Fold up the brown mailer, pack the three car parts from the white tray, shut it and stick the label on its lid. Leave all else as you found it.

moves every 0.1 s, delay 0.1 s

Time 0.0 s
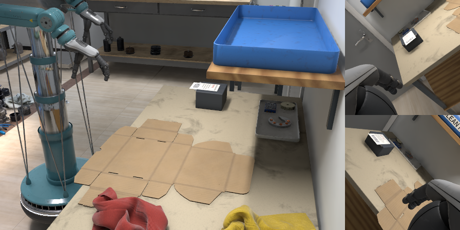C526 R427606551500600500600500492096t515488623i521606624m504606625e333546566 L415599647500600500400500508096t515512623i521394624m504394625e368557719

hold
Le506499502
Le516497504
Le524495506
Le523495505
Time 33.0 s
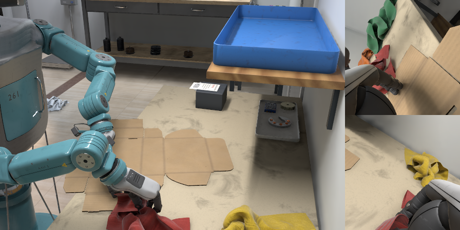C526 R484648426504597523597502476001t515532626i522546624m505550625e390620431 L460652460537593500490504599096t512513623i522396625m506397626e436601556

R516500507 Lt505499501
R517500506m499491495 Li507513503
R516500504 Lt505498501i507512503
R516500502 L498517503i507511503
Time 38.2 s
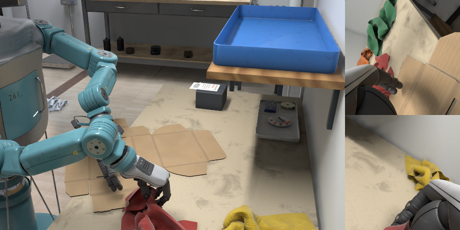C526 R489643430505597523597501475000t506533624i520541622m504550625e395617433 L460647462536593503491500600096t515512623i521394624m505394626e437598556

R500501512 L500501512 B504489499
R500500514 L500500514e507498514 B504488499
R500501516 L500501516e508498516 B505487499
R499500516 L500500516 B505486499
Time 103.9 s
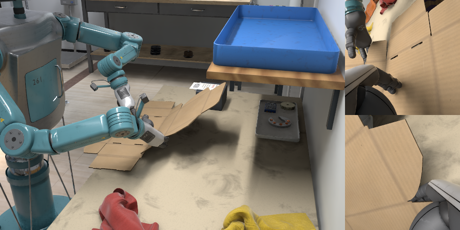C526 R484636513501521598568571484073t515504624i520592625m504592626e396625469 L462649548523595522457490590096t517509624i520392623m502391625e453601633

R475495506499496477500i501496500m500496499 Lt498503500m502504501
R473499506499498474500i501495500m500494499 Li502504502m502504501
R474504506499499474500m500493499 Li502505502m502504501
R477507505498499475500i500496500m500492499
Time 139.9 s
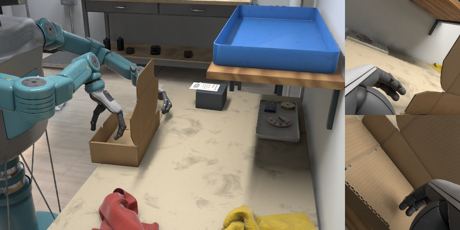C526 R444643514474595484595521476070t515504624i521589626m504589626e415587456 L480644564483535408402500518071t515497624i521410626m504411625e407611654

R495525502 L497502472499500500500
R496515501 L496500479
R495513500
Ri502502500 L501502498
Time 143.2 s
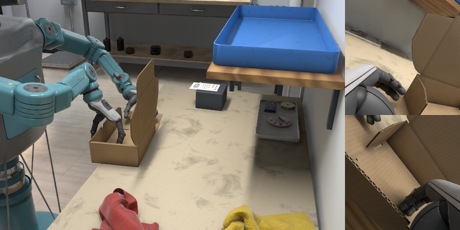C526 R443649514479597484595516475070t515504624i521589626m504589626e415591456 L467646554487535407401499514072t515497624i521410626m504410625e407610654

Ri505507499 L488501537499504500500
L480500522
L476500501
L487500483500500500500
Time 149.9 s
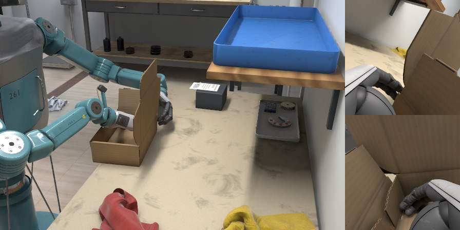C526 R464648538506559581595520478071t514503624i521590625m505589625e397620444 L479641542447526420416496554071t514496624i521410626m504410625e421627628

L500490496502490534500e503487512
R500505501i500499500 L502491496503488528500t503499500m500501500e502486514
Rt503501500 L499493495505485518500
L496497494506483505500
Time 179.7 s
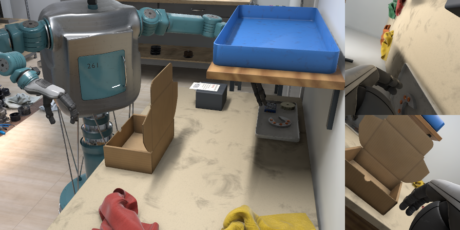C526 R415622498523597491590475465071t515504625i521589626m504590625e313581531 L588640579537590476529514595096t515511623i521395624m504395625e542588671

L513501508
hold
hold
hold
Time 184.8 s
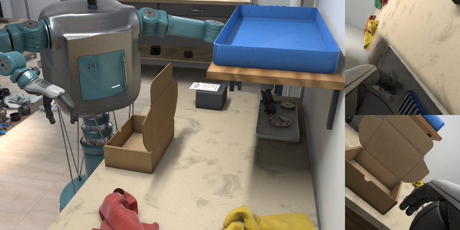C526 R415622498523597491590475465071t515504625i521589626m504590625e313581531 L597650584530595491529500596096t515510623i521396624m504396625e543593661

L500500499
hold
L500500500
hold
Lt500489501i500509501m500506500
hold
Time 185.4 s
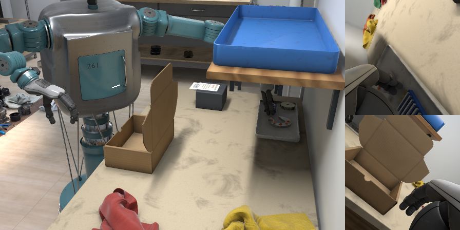C526 R415622498523597491590475465071t515504625i521589626m504590625e313581531 L597650584529595491529500596096t515510623i521396624m504396625e544593661

Lt500491501m500506500
Lt500492500i500505500m500506500
Lt500493500i500505500m500505500
Lt500493500i500505500m500505500
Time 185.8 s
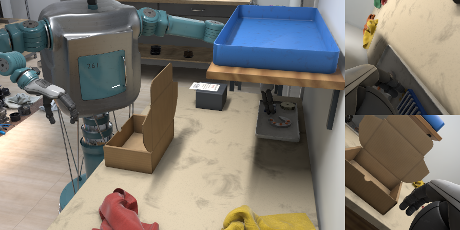C526 R415622498523597491590475465071t515504625i521589626m504590625e313581531 L597650584529595491529500596080t515499624i521405625m504403625e544593661

Lt500499500i500501500m500505500
Lm500505500
Lm500505500
Lm500505500
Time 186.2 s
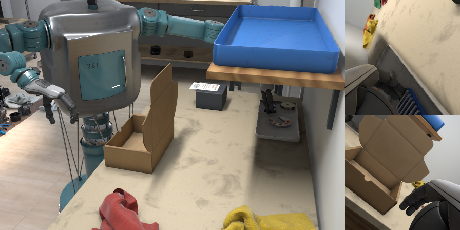C526 R415622498523597491590475465071t515504625i521589626m504590625e313581531 L597650584529595491529500596075t515497624i521405625m504410625e544593661

Lt500497500i500503500m501500500
Lt500490501i500506501m500502500
Lt500484500i500510501m500504500
Lt501480500i500512501m500506500
L500495500497500498500i500512501
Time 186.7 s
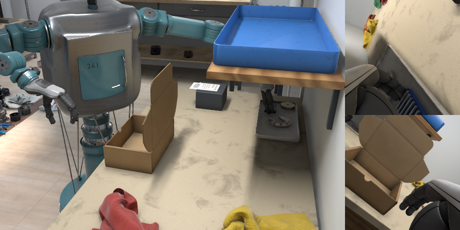C526 R415622498523597491590475465071t515504625i521589626m504590625e313581531 L597650584529595491529500596072t515496624i521407625m504410625e544593661

L500486501493500496500m500507499
L492479498491499495500t501485499i500513500m500505499
L477477491492499496500t500487498i500512499m500506499
L462482483495500499500t500489498i500510499m500508500
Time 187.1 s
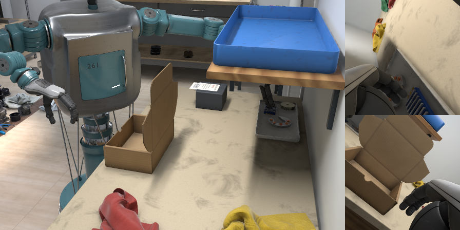C526 R416622498523597491590475465071t515504625i521589626m504590625e313581531 L594644583535592483528507596044t516478624i521420626m504418624e543591666

L453488476499500501500t500490498i500509499m500509500
L458494478501500502500t499503501i500503500m500502501
L477497488t499504502i500504501m500504501
Lt499503502m500504501
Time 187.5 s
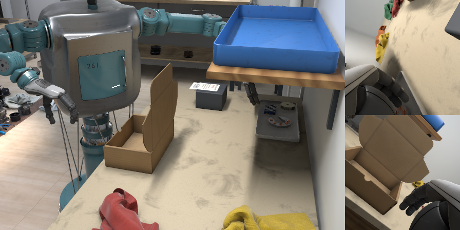C526 R415622498523597491590475465071t515504625i521589626m504590625e313581531 L577639575534592481528509596030t516472623i521428625m504425625e542588671

Lt500499501i500505500m500505500
L500500500500500500500t500497501i500507500m500506500
Lt500496500i500507500m500506500
Lt500495500i500506500m500505500
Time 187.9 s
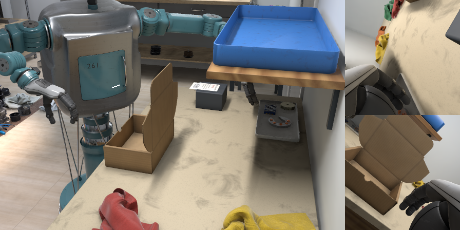C526 R415622498523597491590475465071t515504625i521589626m504590625e313581531 L577639574534592481528509596024t515472625i521434626m504432625e542588671

Lt500495500i500507500m500506500
Lt500495500i500506500m500506500
Lt500495500i500507500m500506500
Lt500495500i500507500m500506500
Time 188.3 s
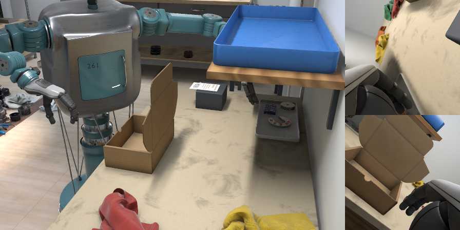C526 R415622498523597491590475465071t515504625i521589626m504590625e313581531 L577639574534592481528509596011t515466625i521442626m504439626e542588671

Lt500495500i500507500m500506500
L502500500499496501500t500504500i500492500m500497500
L507501501498484503500t500511499i500486499m500489499
L511502502498474504500t500517499i500481499
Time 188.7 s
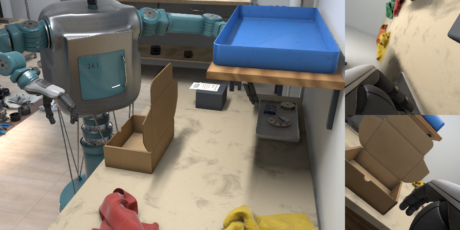C526 R415622498523597491590475465071t515504625i521589626m504590625e313581531 L578639575534592482523510597006t515464625i521444626m504442626e542588671

L512502503497471504500t500519500i500482500m500487500
L513501502496471504500t500519500i500481500m500485501
L513501502496470505500m500484500
L513501502497470505500
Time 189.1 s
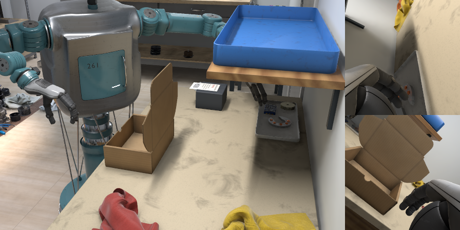C526 R415622498523597491590475465071t515504625i521589626m504590625e313581531 L583640576533594492481515597049t515486624i521420626m504424626e542588671

L513501502497470505500
L514501502496470504500m500498500
L514501502496470504500
L514502503497470505500
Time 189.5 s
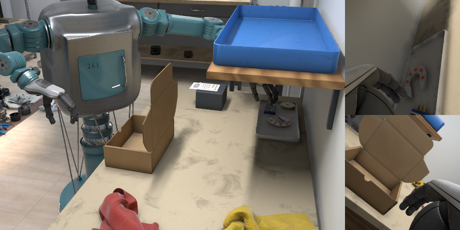C526 R415622498523597491590475465071t515504625i521589626m504590625e313581531 L588641578528596501441516579060t515491624i521416626m504416625e542591667

L514501503497470505500
L514502503497470505500
L514501503497470504500e502507476
L511501502498475503500
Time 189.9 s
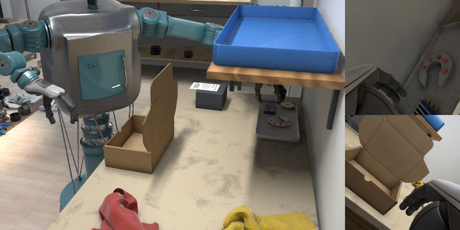C526 R415622498523597491590475465071t515504625i521589626m504590625e313581531 L594641579518598507412513545060t515491624i521416626m504416625e543595659

L506501501499486502500
hold
hold
hold
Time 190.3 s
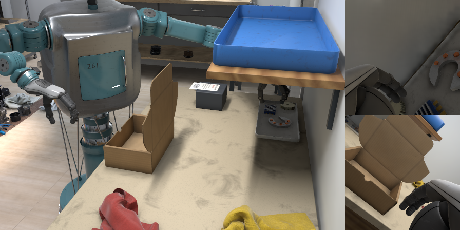C526 R416622498523597491590475465071t515504625i521589626m504590625e313581531 L596642580514599508405512528060t515491624i521416626m504416625e544597653

L501510500497501505500t500498500
L502520501494501511500t500494500i500503500m500502500
L502522502494501511500t500498500i500502500
L501518501496500508500t500496500i500503500
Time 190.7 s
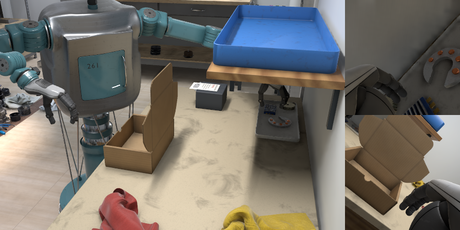C526 R416622498523597491590475465071t515504625i521589626m504590625e313581531 L596647580505600503404504528056t515488624i521417626m504417625e543598654

L500510500498500504500t500501500i500501500m500501500
L500504500
Li500499500
L500501500
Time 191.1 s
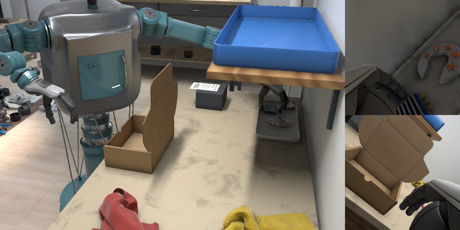C526 R415622498523597491590475465071t515504625i521589626m504590625e313581531 L596651580500600500404500529054t515487624i521419626m504418625e543599654

Lt500497500i500503500m500503500
Lt500495500i500505500m500505500
Lm500505500
Lt500496500i500505500m500505500
Lt500496500i500505500m500505500
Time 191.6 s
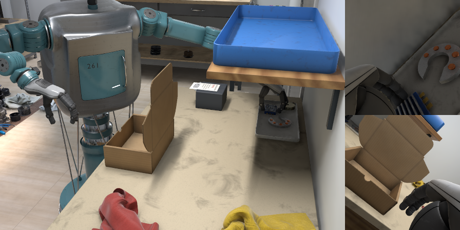C526 R415622498523597491590475465071t515504625i521589626m504590625e313581531 L596651580500600500404500529047t516484624i521422626m504423625e543599654

Li500505500m500505500
Lt499500500i500506500m500502500
Lt499501500i500506500m500499500
Lt500499500i500501500m500501500
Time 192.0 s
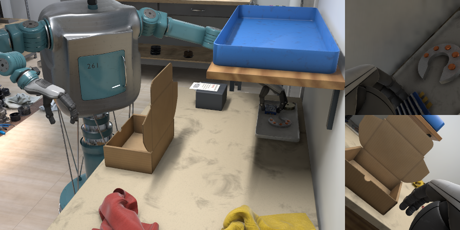C526 R415622498523597491590475465071t515504625i521589626m504590625e313581531 L596651580500600500404500529042t515483624i521426626m504426625e543599654

Lt501492499i500504499m500503499
Lt501485498i500507498m500505499
Lt501483497i500510498m500506499
L500499500
L499490499502500495500t501484497i499511498m500507498
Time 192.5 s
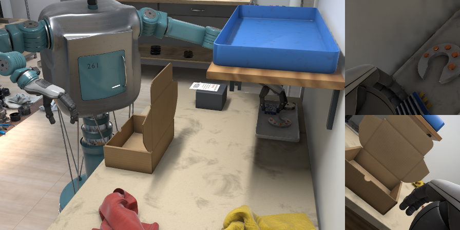C526 R415622498523597491590475465071t515504625i521589626m504590625e313581531 L596651580500600500404500529040t515481624i521427625m504427625e543599654

L496481498504501491500
L484477493504506491500
L470479488503512494500
L457484483501518498500
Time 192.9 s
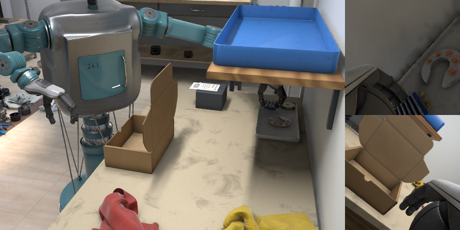C526 R415622498523597491590475465071t515504625i521589626m504590625e313581531 L594644579510599504406508532039t515481624i521427625m504427625e543597655

L450489480499522501500e500494509
L447493479498524503500e500495506
L445493478498525504500e500497502
L445493479499524504500e501499499
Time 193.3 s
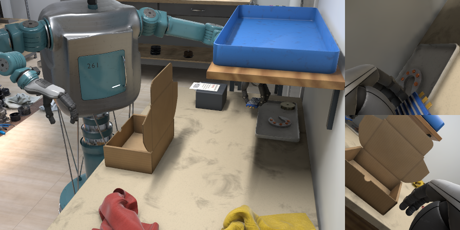C526 R415622498523597491590475465071t515504625i521589626m504590625e313580531 L574639570512599500419509558039t515481624i521427625m504427625e543595658

L446492480499524504500
L446492482499524504500
L445491486499524504500
L444491492500523503500
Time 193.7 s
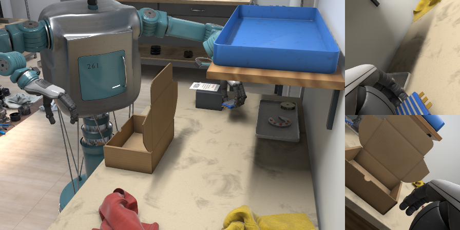C526 R416622498523597491590475465071t515504625i521589626m504590625e313581531 L551636561506600496444507583039t515481624i521427625m504427625e544595657

L443491497501523502500
L443490501502523501500
L443490504502523501500
L443490505502523501500e500499485
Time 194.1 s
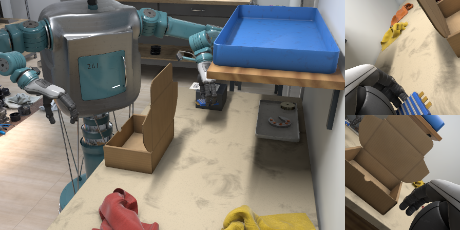C526 R416622498523597491590475465071t515504625i521589626m504590625e313581531 L526632559502600496475505597039t515481624i521427625m504427625e544596653

L443490504503523501500e500500478
L446491499503521500500e499503469
L449493491502518501500e496506461
L457495478501513501500e492507453
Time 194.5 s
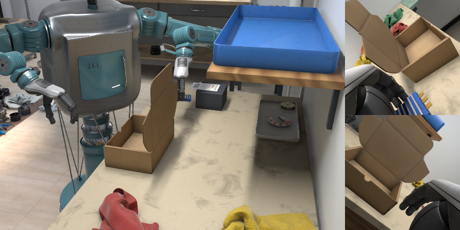C526 R415622498523597491590476465071t515504625i521589626m504590625e313581531 L502628561501600499508501600039t515481624i521427625m504427625e544597644

L465498466501509501500
L471500455500505500500
L475501449500503500500
L476501446
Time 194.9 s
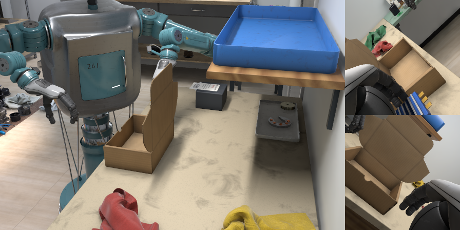C526 R416622498523597491590476465071t515504625i521589626m504590625e313581531 L487627547500600500523500597039t515481624i521427625m504427625e539600623

L477501446499501500500
L477502445499501500500
L477502445499502500500
L477502445
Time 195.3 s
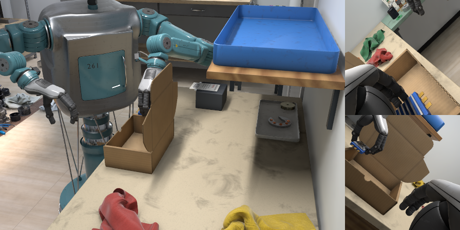C526 R416622498523597491590476465071t515504625i521589626m504590625e313581531 L477627524500600501525499597039t515481624i521427625m504427625e527600601

L478502447499501500500
L482501456499501500500
L487501467
L494501481e486493490
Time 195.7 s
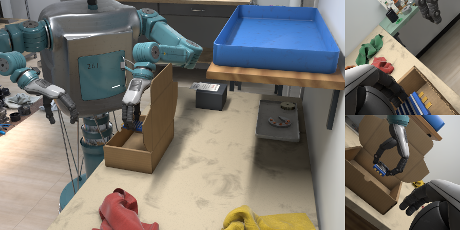C526 R415622498523597491590476465071t515504625i521589626m504590625e313581531 L467628503500600502528498596039t515481624i521427625m504427625e511596586

L499500493
hold
hold
hold
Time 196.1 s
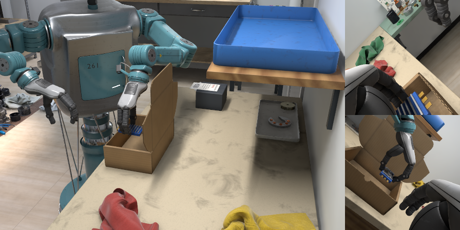C526 R416622498523597491590475465071t515504625i521589626m504590625e313581531 L466628498500600501528499596039t515481624i521427625m504427625e507594583

hold
L501500500
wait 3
L501508500
L501518500
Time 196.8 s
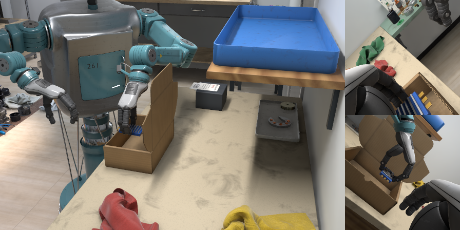C526 R415622498523597491590475465071t515504625i521589626m504590625e313581531 L466629498500600500527500596039t515481624i521427625m504427625e507595583

L500529500
L500535500
L500536501
L500532500
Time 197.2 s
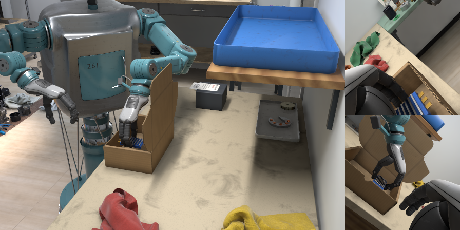C526 R415622498523597491590475465071t515504625i521589626m504590625e313581531 L466641498500600501527500596039t515481624i521427625m504427625e507601584

L500524500
L500516500
L500508500
hold
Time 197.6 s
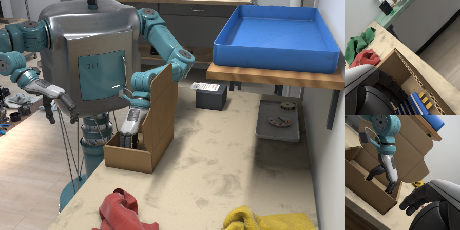C526 R415622498523597491590475465071t515504625i521589626m504590625e313581531 L466651498500600500527500596039t515481624i521427625m504427625e505606586

hold
Lt500492499i500505500m500503500
L500500500t500499500i500500501m500500501
L500499500t500501500i500499500m500499500
L500495500t500501500i500499499m500499499
L500475501t500502500i500498499m500498499
L500453503t500502500i500497500m500497500e509476496
